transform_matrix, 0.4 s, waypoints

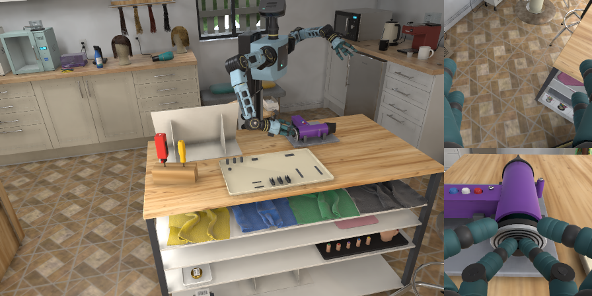R 327 -466 82, 76 60 -27, 62 -78 1, 30, tips 18 -23 109, 19 23 109, -19 8 133, -19 -8 134. L 464 277 315, 75 -25 -61, -32 -95 0, 112, tips 19 66 131, 19 -66 131, -19 -66 131, -19 66 131. Base. Camera 762 -1976 793, -44 77 -46, 88 47 -6
right matrix: 0.200 0.624 0.755 0.327 0.177 -0.781 0.598 -0.466 0.964 0.014 -0.267 0.082; gripper: 0.030; thumb: 0.018 -0.023 0.109; index: 0.019 0.023 0.109; middle: -0.019 0.008 0.133; ring: -0.019 -0.008 0.134
left matrix: 0.576 -0.316 0.754 0.464 -0.191 -0.949 -0.252 0.277 0.794 0.001 -0.607 0.315; gripper: 0.112; thumb: 0.019 0.066 0.131; index: 0.019 -0.066 0.131; middle: -0.019 -0.066 0.131; ring: -0.019 0.066 0.131
base: 0.000 0.000 0.000

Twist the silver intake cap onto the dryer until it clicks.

right matrix: 0.200 0.624 0.755 0.318 0.177 -0.781 0.598 -0.474 0.964 0.014 -0.267 0.081; middle: -0.018 0.006 0.133; ring: -0.019 -0.006 0.133
left matrix: 0.575 -0.316 0.754 0.463 -0.192 -0.949 -0.251 0.276 0.795 -0.001 -0.607 0.315
